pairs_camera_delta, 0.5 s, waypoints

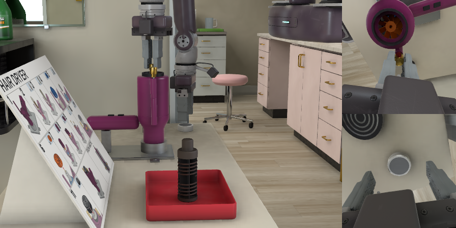R 45 -1 1556, 0 98 20, 19 -20 96, 94. L -48 -131 1320, 0 98 20, -92 -7 38, 16. Base. Camera 361, 0 -98 -20

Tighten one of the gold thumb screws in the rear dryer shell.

R: position x=+0 y=+0 z=+0 | L: position x=-1 y=+1 z=+0 rotation rx=+0.2 ry=+62.0 rz=+12.7 grip=-16 | base forward=+0 left=+0 turn_left=+0.0
